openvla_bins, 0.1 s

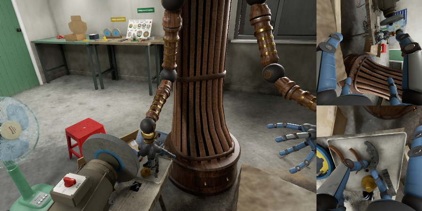R -43 349 1167, 3 86 50, 29 47 -83, 20, tips 0 -20 179, 145 0 158, 0 19 178, -146 0 157. L 572 193 920, -84 39 37, -52 -44 -73, 195, tips 0 110 179, 110 0 179, 0 -110 179, -110 0 179. Base. Camera 858, -5 -89 -45

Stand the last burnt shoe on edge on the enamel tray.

128 128 128 128 128 128 25 128 130 128 128 128 128 128 126 128 128 128 128 128 128 128 128 128 128 255 128 128 128 128 128 128 128 128 128 128 128 128 128 128 128
